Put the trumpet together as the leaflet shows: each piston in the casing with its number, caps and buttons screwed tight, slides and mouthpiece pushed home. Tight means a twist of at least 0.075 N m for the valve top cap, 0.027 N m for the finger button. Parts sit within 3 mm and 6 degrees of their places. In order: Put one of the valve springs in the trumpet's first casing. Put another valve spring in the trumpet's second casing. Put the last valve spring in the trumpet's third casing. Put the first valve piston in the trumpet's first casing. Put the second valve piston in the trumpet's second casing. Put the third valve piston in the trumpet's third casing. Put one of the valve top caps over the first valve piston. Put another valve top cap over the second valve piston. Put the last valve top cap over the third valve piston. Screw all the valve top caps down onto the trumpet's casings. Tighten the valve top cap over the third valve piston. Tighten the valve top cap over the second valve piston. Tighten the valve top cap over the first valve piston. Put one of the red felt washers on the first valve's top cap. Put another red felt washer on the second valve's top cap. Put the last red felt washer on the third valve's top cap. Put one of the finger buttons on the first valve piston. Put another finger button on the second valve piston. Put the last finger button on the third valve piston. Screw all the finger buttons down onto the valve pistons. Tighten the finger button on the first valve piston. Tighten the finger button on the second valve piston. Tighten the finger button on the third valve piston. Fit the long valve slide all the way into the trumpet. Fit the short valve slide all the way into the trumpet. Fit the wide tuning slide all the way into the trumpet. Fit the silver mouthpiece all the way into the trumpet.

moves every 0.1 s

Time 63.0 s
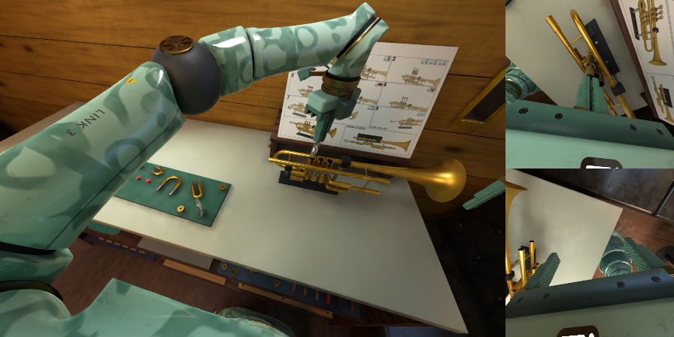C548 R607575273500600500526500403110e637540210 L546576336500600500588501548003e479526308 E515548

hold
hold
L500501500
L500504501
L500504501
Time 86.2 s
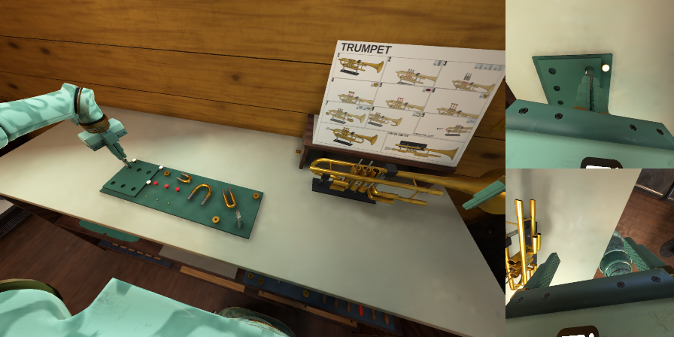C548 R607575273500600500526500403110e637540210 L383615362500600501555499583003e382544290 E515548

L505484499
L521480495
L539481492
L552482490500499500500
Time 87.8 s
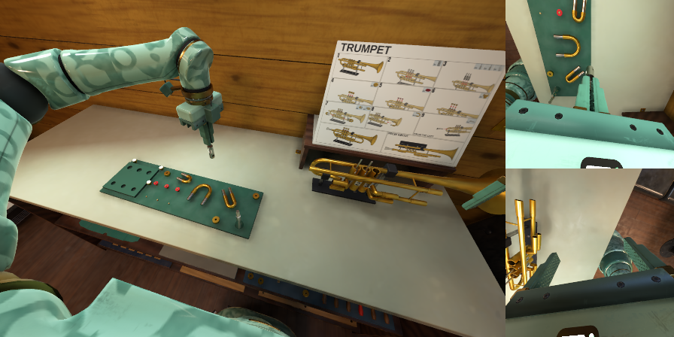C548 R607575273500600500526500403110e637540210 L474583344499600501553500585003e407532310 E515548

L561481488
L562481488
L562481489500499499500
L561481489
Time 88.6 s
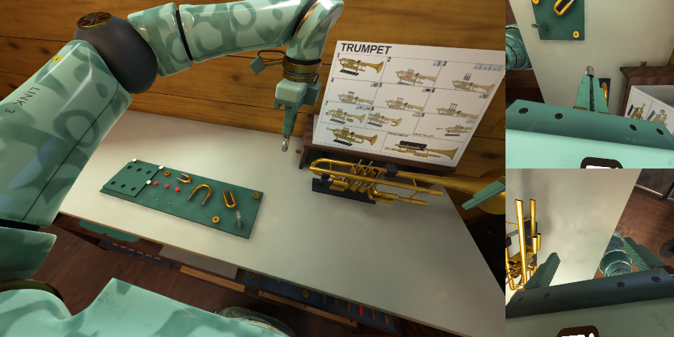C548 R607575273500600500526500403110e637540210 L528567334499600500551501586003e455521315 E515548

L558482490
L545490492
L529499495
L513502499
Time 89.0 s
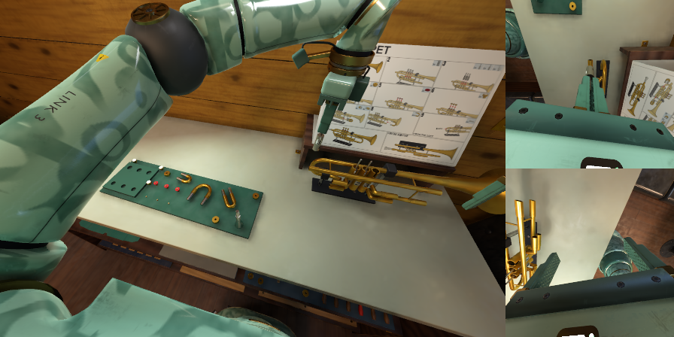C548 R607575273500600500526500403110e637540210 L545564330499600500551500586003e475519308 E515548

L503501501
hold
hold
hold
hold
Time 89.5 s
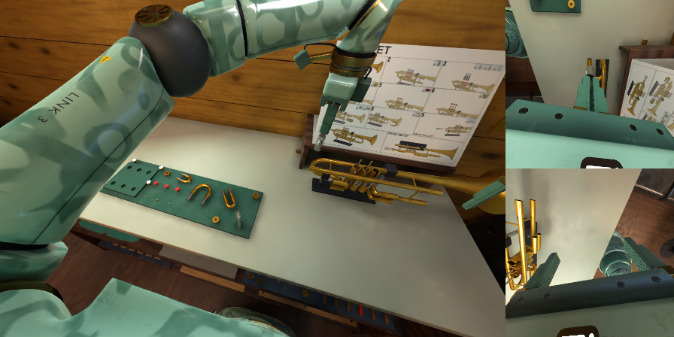C548 R607575273500600500526500403110e637540210 L545564330500600501551500586003e476519308 E515548

L498499500e499503501
L497499500
hold
hold
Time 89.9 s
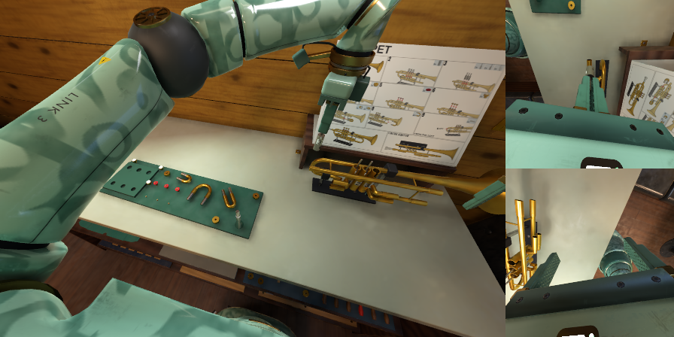C548 R607575273500600500526500403110e637540210 L544564330500600501550500586003e475519308 E515548

hold
B500498500
B500491500
B500481500
B499472500
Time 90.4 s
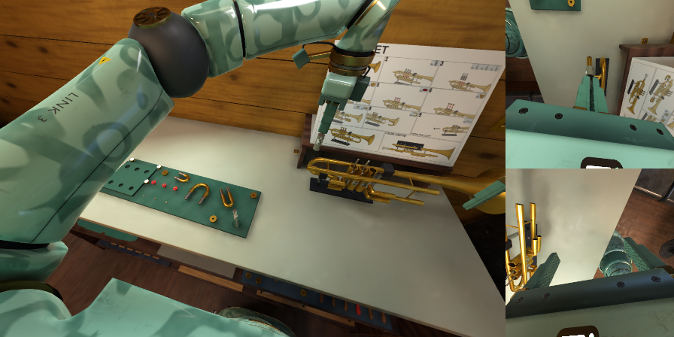C548 R607574273501600500526500403110e638540210 L545564330500600500551500586003e476519308 E515548

L503500499500500501500 B499464500
B499458500
B499455499
B499454499
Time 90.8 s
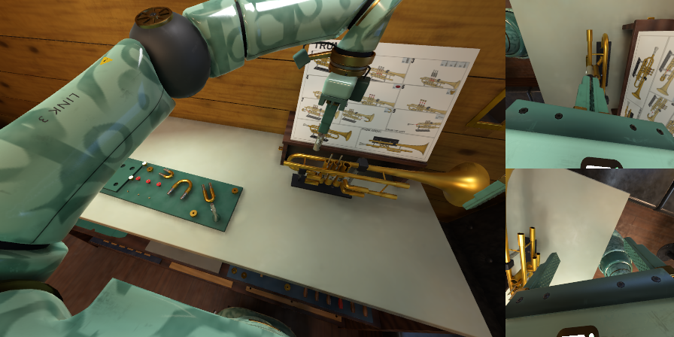C548 R607575273500600500526500403110e638540210 L544564330499600500550500586003e476519308 E515548

B500457500
B500461500
B499468500
B499476500
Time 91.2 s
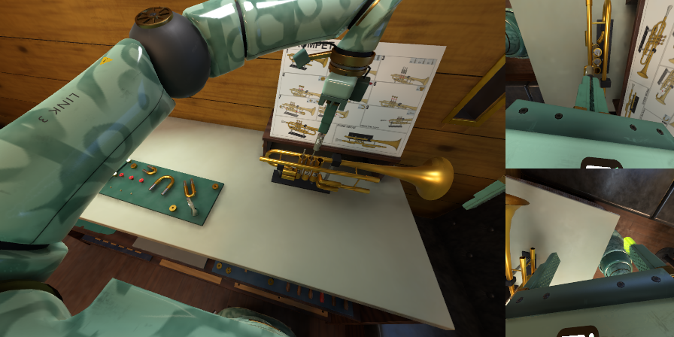C548 R606575273500600500526500403110e637540210 L544564330499600500550500586003e475519308 E515548

B500486500
hold
hold
hold
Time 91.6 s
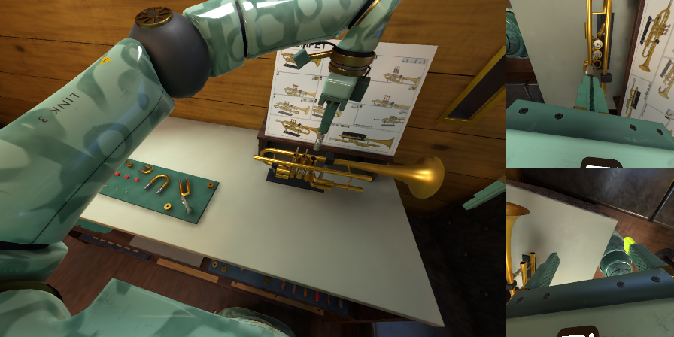C548 R607575273500600500526500403110e637540210 L544564330499600500550500586003e476519308 E515548

hold
hold
hold
hold
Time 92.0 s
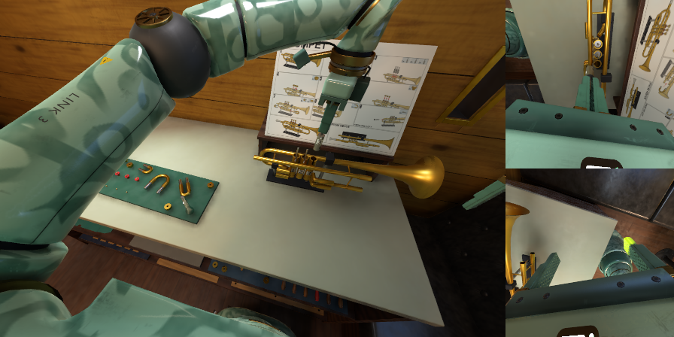C548 R607575273500600500526500403110e637540210 L544564330499600500551500586003e476519308 E515548

hold
hold
L503510505
L506521510500501499500
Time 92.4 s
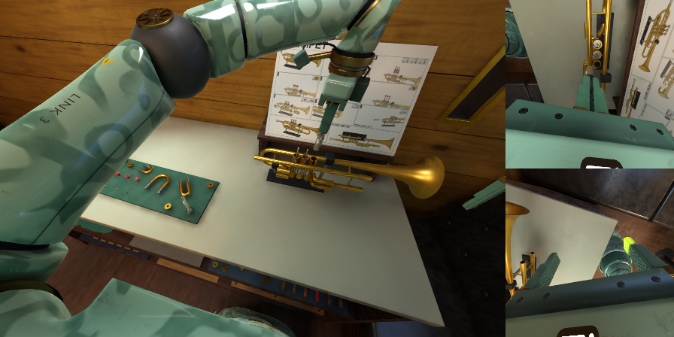C548 R607575273500600500526500403110e637540210 L545566331499600500550500586003e477520308 E515548

L507526511
L505524508
L502515504
L500504501
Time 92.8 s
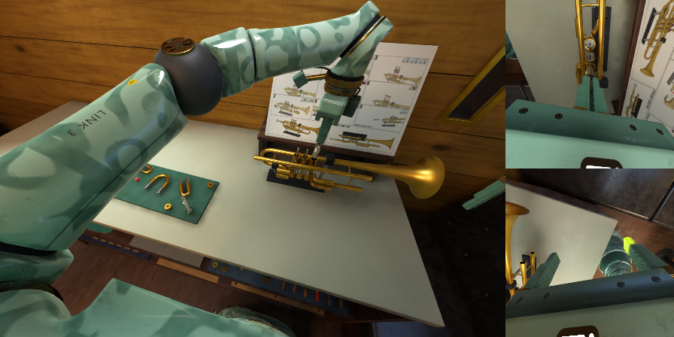C548 R607575273500600500526500403110e637540210 L547575335500600500551500586003e479526308 E515548

hold
L500499499500501500500
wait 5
L500499499
hold
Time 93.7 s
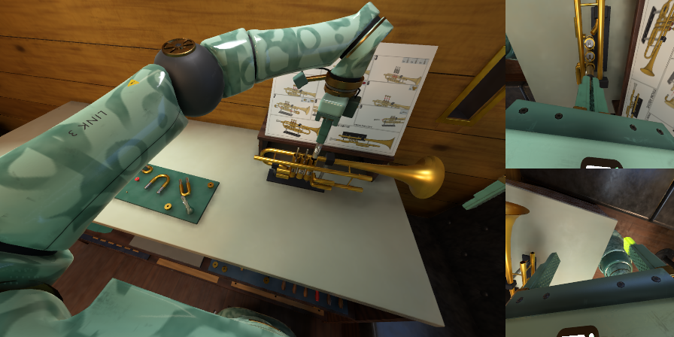C548 R607575273500600500526500403110e637540210 L547575335500600500552500585003e480526308 E515548

hold
L500502500
L500504501
L500504501
L500503500
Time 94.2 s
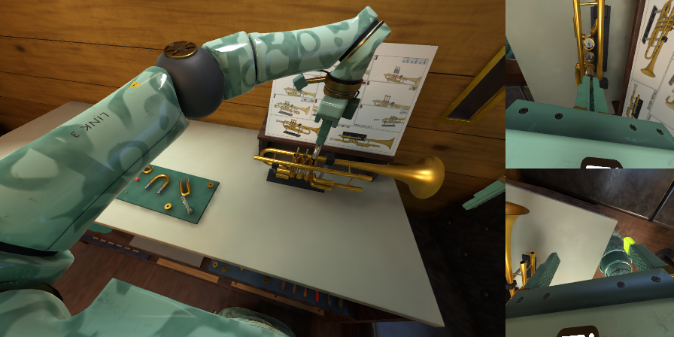C548 R607575273500600500526500403110e637540210 L548577335500600500552500585003e480527308 E515548

L500503499
L499504499
L499504500
L500504500
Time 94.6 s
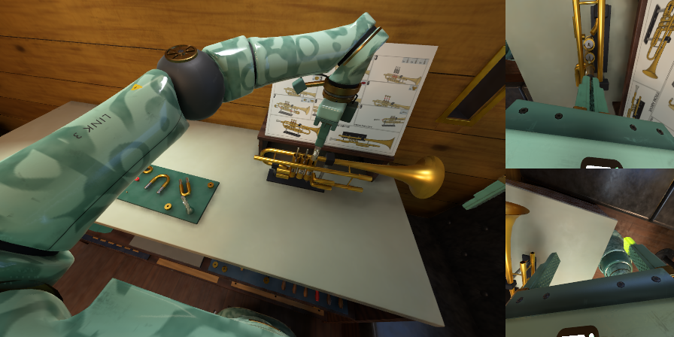C548 R607575273500600500526500403110e637540210 L547579335500600500552500585003e480528308 E515548

hold
hold
hold
L499507499
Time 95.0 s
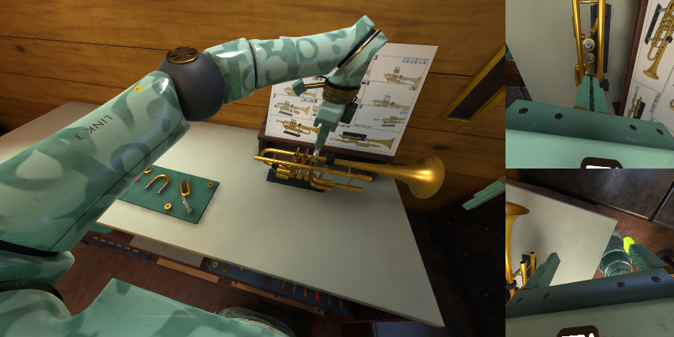C548 R607575273500600500526500403110e637540210 L548579335500600500552500585003e480529308 E515548

L499515500
L499518500
L500517500
L500514499
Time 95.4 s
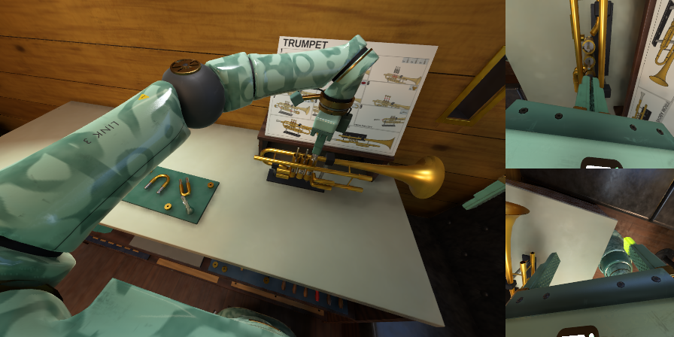C548 R607575273500600500526500403110e637540210 L548586335500600500552500585003e479533309 E515548

L500510499
L499505500
hold
hold
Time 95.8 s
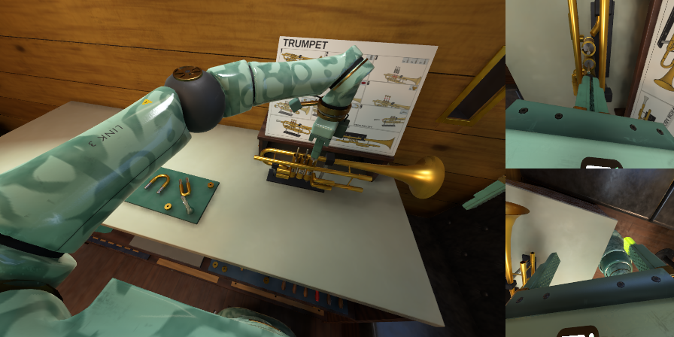C548 R607575273500600500526500403110e637540210 L547589335500600500552500585003e479535309 E515548

L500504499
L500507499
L500505500
L500502500500500500510
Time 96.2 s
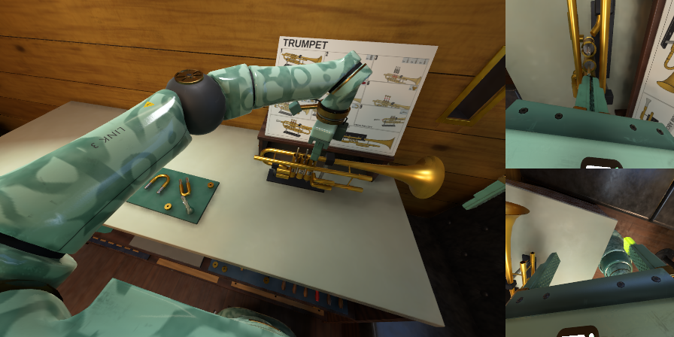C548 R607575273500600500526500403110e637540210 L548591335500600500552500585003e479536309 E515548

hold
hold
L499499500
L499497500
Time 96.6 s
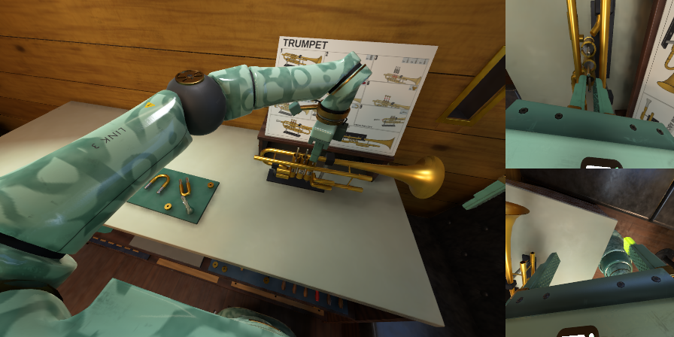C548 R607575273500600500526500403110e637540210 L548592335500600500552500585013e479536309 E515548

L500487499
L499476499
L496465499500499500500
L489461499500497500519
